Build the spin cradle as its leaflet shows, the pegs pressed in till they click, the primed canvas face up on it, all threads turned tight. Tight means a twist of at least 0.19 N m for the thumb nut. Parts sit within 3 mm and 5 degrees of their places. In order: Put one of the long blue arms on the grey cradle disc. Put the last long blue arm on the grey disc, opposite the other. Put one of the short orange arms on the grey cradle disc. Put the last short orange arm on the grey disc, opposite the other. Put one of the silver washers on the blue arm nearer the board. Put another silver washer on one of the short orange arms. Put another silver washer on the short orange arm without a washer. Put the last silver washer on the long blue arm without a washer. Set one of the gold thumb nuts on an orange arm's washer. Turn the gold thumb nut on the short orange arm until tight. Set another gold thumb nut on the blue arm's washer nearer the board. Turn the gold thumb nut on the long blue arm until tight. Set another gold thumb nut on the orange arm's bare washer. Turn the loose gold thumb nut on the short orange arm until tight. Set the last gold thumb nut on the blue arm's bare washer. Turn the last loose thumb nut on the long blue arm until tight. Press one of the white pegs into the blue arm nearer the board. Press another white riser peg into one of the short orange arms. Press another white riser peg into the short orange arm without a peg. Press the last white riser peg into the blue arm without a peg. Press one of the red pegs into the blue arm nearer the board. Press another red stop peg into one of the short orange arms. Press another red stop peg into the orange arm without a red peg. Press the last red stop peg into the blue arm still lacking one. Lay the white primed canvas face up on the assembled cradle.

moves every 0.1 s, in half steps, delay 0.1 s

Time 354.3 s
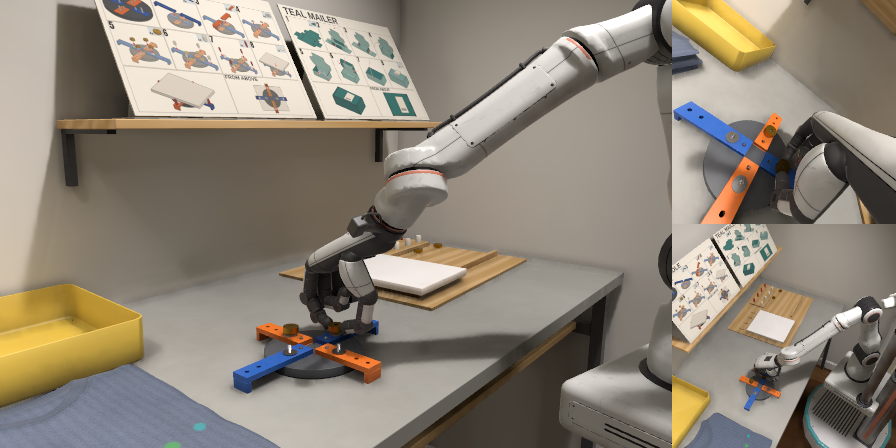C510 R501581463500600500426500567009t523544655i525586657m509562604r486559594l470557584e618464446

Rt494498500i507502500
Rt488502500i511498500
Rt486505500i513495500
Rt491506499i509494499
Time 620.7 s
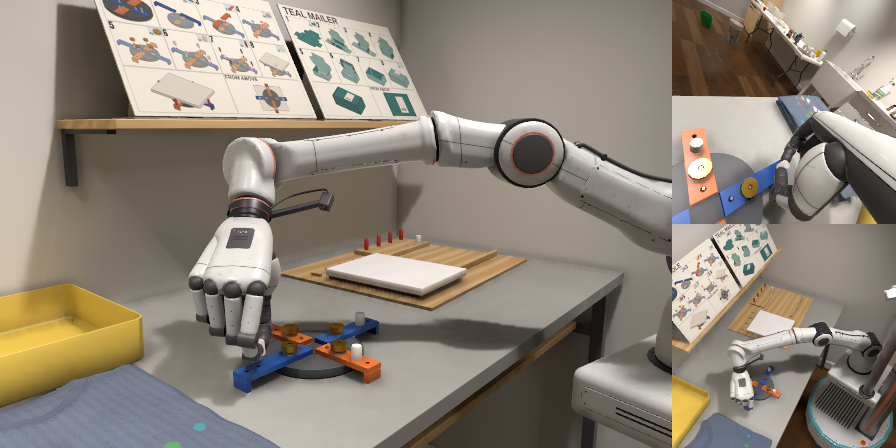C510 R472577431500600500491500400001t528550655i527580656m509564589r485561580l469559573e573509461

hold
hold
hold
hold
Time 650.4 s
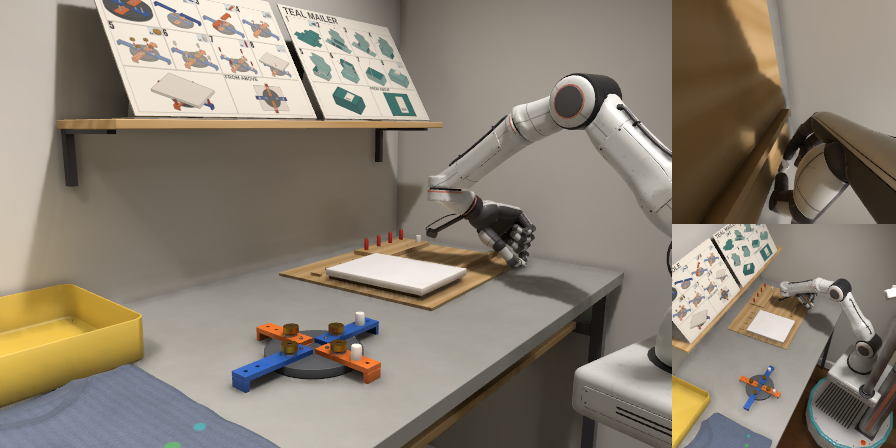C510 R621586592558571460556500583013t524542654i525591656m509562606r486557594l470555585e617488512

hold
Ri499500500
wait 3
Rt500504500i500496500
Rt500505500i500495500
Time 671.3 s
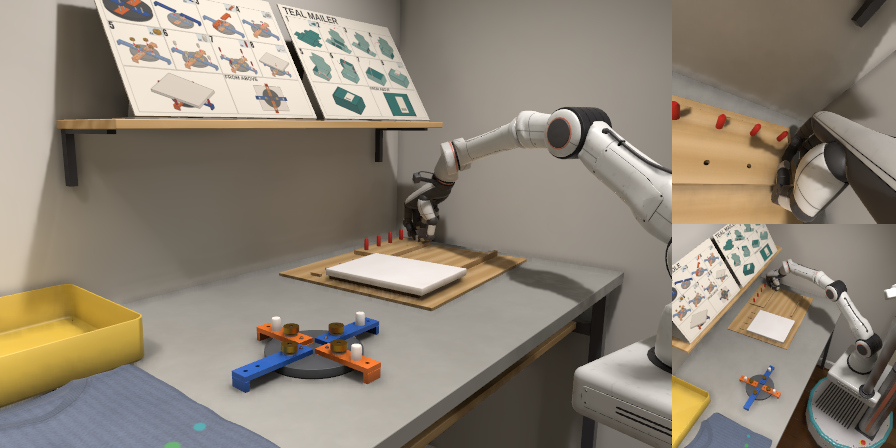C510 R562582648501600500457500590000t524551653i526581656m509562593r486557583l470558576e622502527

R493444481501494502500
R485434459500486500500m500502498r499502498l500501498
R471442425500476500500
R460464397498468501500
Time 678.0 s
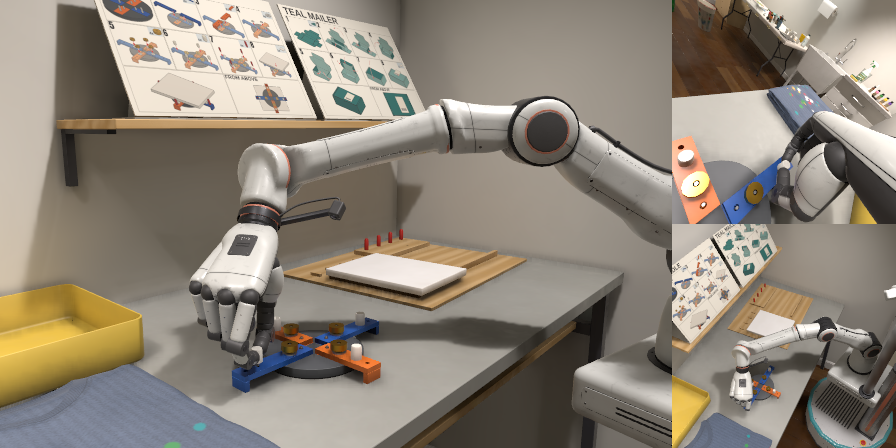C510 R472580431500600500474500403000t524551653i526581656m509564589r486561579l469559572e578501461

R503502501
R503504501
R504508500
R504512500
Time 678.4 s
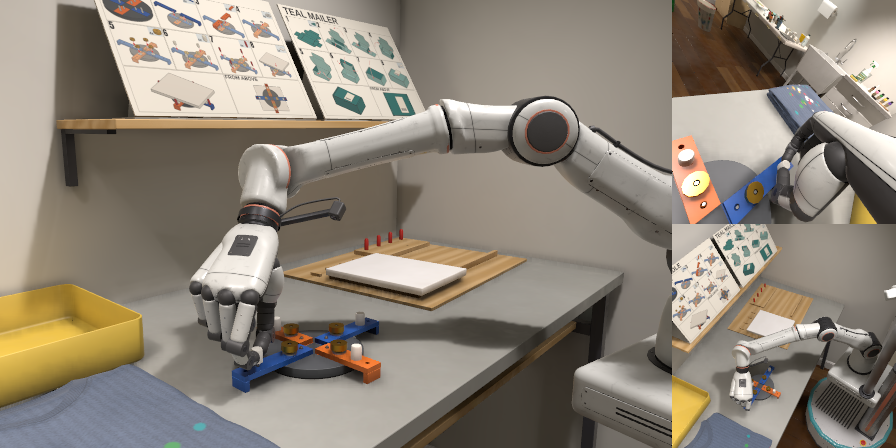C510 R472580431500600500474500403000t524551653i526581656m509564589r486561579l469559572e578501461

R503510501
R503510501
hold
hold
R503514501
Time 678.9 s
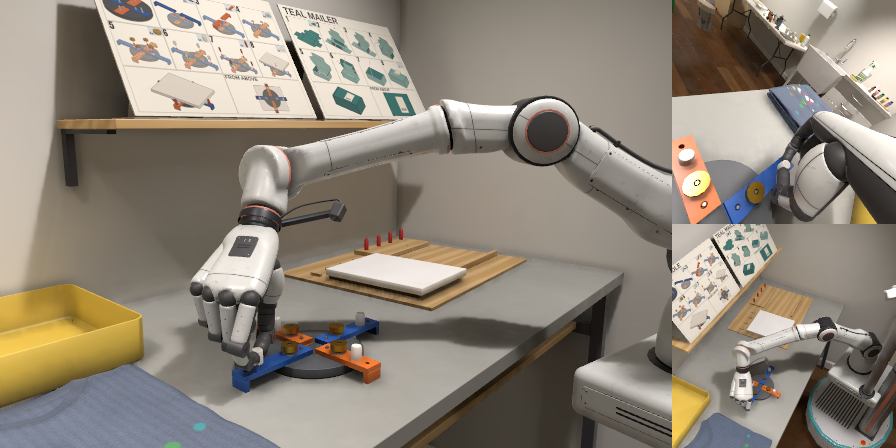C510 R472581431499600500474500403000t524551653i526582656m509564589r486561579l469559572e578501461

R503520501
R503524501
R504526500
R504530500t503523489
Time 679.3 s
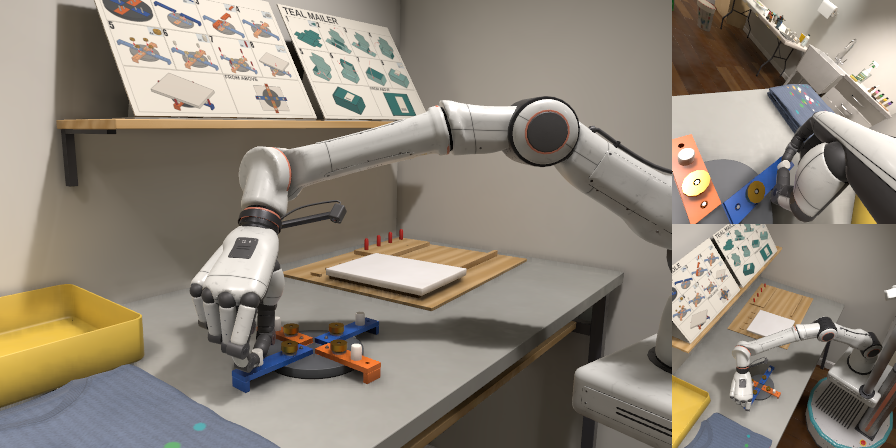C510 R472581431499600500474500403000t525551653i526581655m509564589r486561579l469559572e578501461

R504530500
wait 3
R504518503
R504512503
R504504500
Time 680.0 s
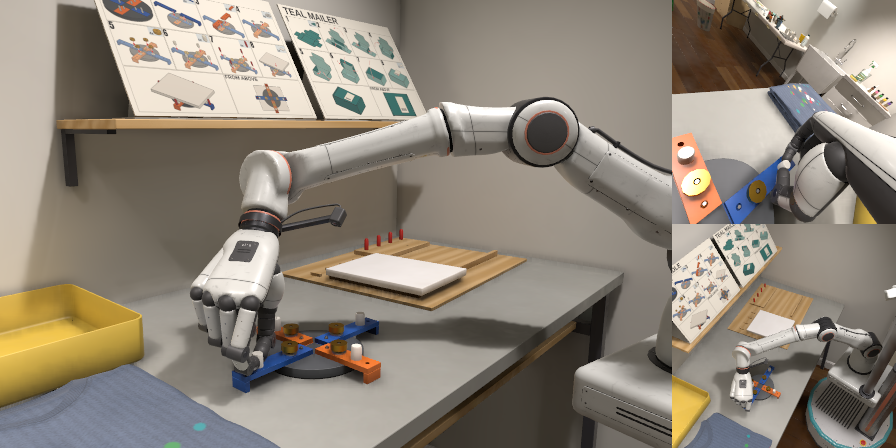C510 R472582431499600500474499403001t525551653i526581655m509564589r486561579l469559572e577501461

R504500500
R503498501
hold
R503500501
hold
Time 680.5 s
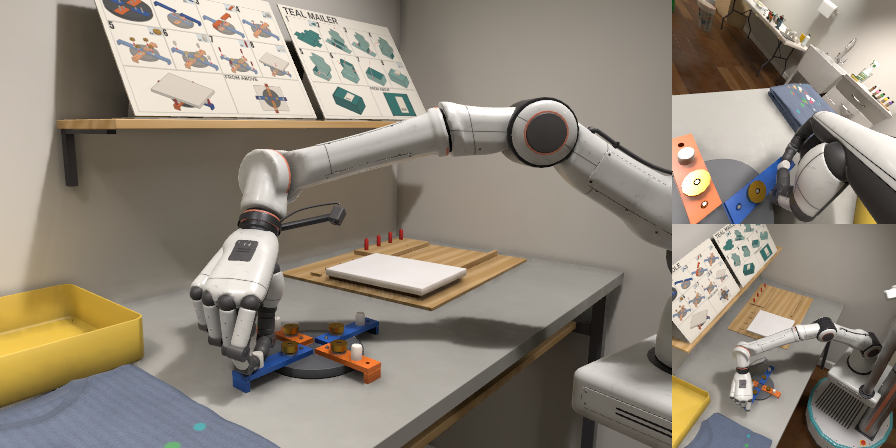C510 R472582431500600500474500403000t524551653i526581656m509564589r486561579l469559572e578501461

Rt503518491i504482490
Rt501506497i501493497
Rt500499500i499500500
Rt500498500i497501500
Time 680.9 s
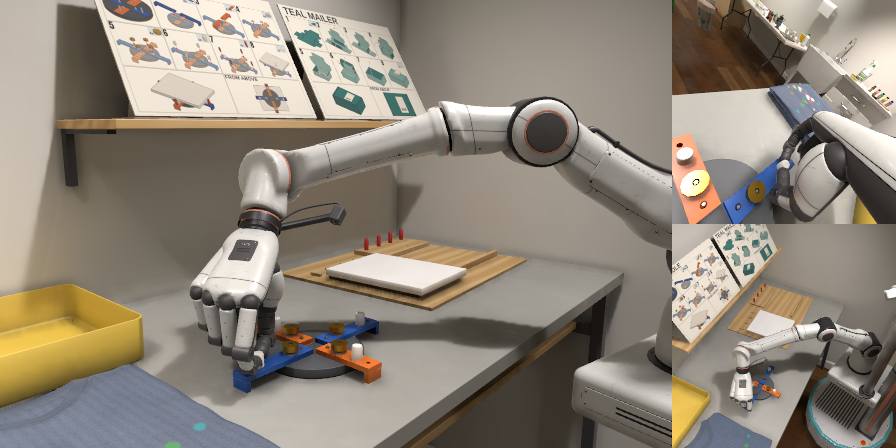C510 R472582431500600500474500403002t524550653i527582656m509564589r486561579l469559572e578501461

Rt501498500i499502500
Ri499502500
Rt500499500
hold
Rt500498500i500502500
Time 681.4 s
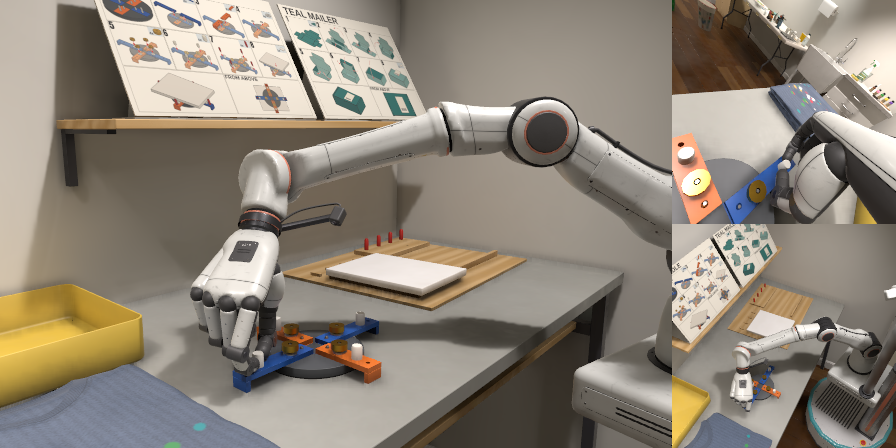C510 R472583431500600500474500403005t525548653i525584656m509564589r486561579l469559572e578501461

R502496499t500497501i499506500m500499506r500499502l500499502
R502494499t500497501i499506500m500498510r500497509l501497508
R502486499t500498501m500498511r500498506l501498505
R503480501i500500501m500500508r500499504l501498508
R503476501m500500503r500500503l501499506
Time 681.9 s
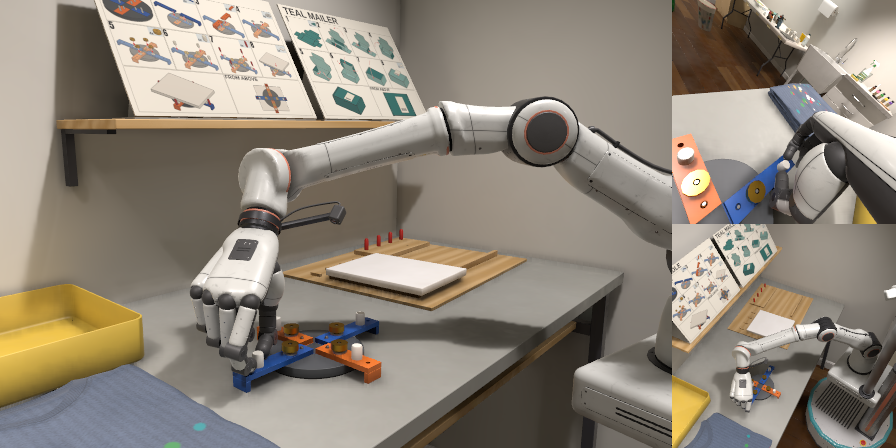C510 R472581431500600500474500403011t524544654i525591656m509561600r486558586l469557578e578501461

R503478501m500500503
R504486498m500500503r500500503
Rr500500503l500500501
Rr500500503
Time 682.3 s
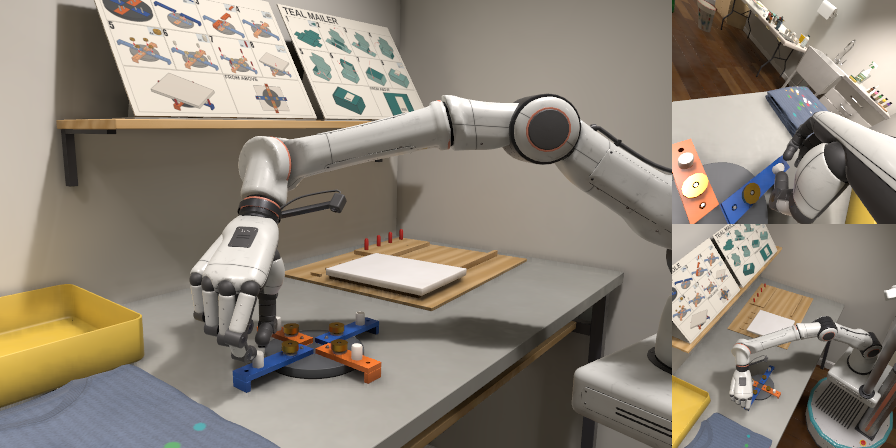C510 R472577431500600500474500403011t524544654i525590657m509561604r486558590l470556584e578500461

Rr500500503
R503496501r500499502
R504484503t500503500i500497499m500500499r500499500l501500499
R507472510500504500500t500500501i500499499m500500501r500499500l501500500
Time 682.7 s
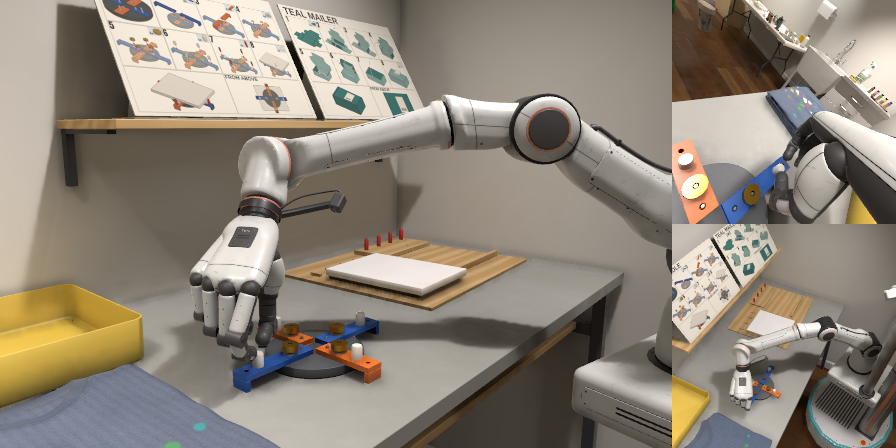C510 R472577431500600500474500403011t524544654i525590657m509562605r486558593l470556584e578500461

R524470531500514500500t500503499i500496498m500500499r500500499l500500499
R544476554499524498500t500499500i500500501m500500501r500500501l500500501
R562480579499534498500i500500501
R571486592500540500500
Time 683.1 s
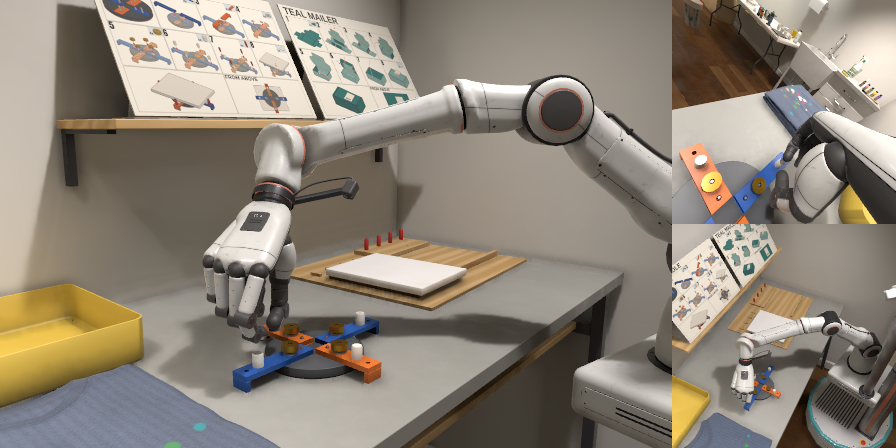C510 R478572440500600500461500408008t524546654i525588656m509561605r486557594l470556584e590486465

R575490597500542500500
R578490598499542498500
R577490596500540496500
R576490599500542496500
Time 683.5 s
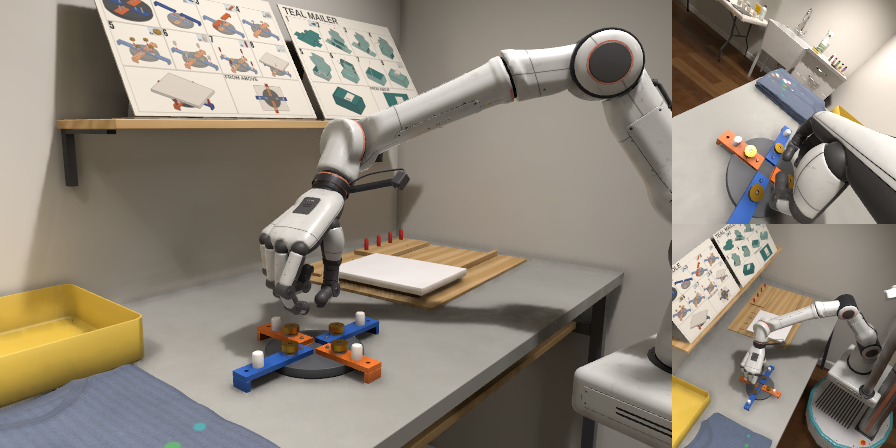C510 R495570462500600498434499425009t524545654i525588657m509561605r486557594l470556585e611472469

R573492601501542497500
R571492601501542497500
R567492603501542497500
R562492606501542497500
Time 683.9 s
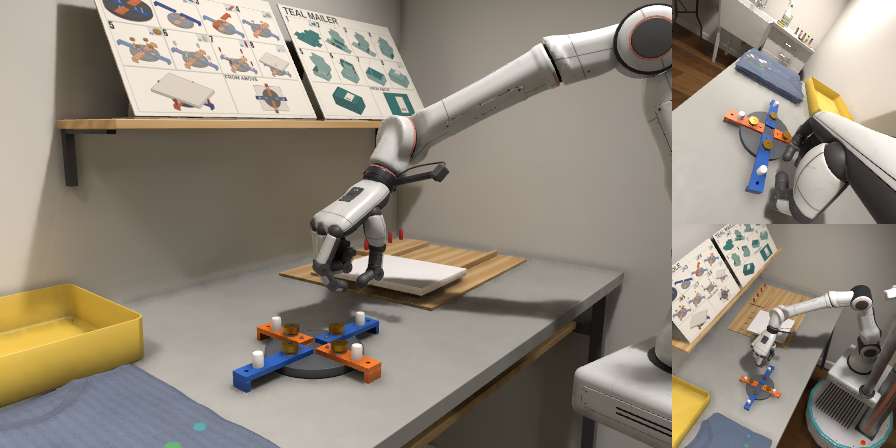C510 R509568481500600497415499447009t524545654i525588657m509561605r486557594l470556585e623467470

R555494611500542496500
R548496614500542496500
R543496617501544497500
R536498618501542497500
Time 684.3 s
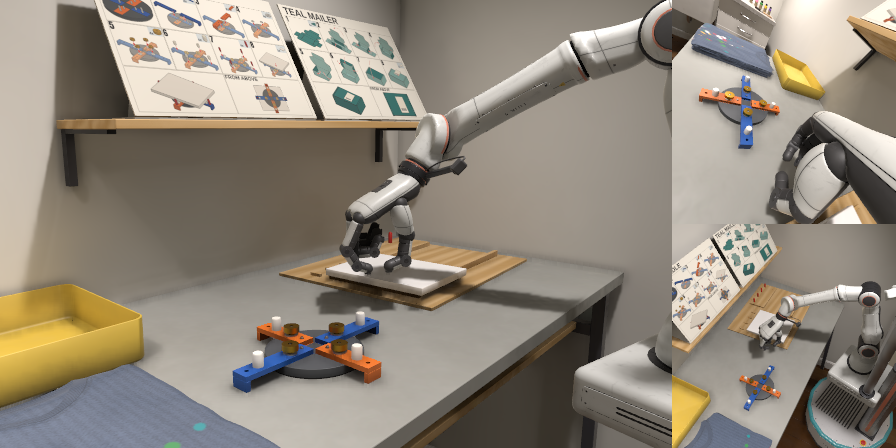C510 R521567505500600495402499478009t524545654i525588657m509561605r486557594l470556585e633464470

R529498621501542497500
R523500622502542499500
R518502622504540498500
R511502625504540498500
